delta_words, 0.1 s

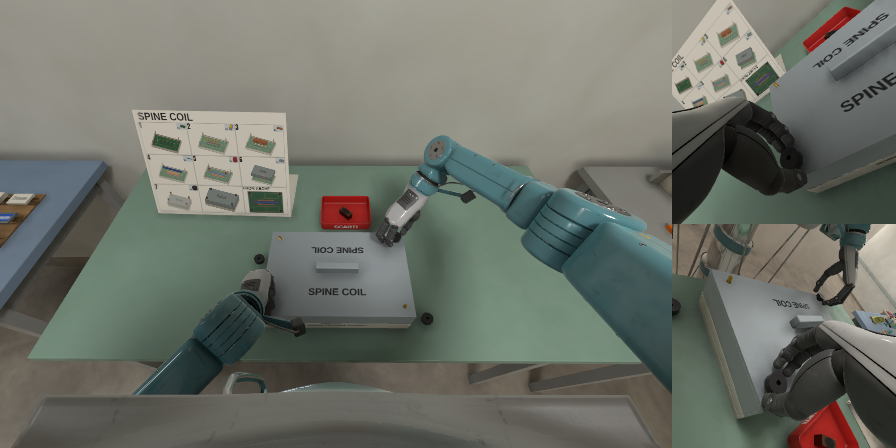R 151 562 381, 0 100 0, -83 0 -55, 34, tips 15 23 124, 24 71 126, 6 72 126. L -144 562 208, 1 100 0, 20 0 -98, 34, tips 16 -22 125, 24 -71 126, 7 -71 125. Base. Head 0 53. Camera 667, 0 80 60, 100 0 0

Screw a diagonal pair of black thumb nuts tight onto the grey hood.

R away 1 tipaway 0 close 2t500502501i500497500m500497500 L right 0 tipaway 0 close 2t500497500i500503500m500502500 B500500500
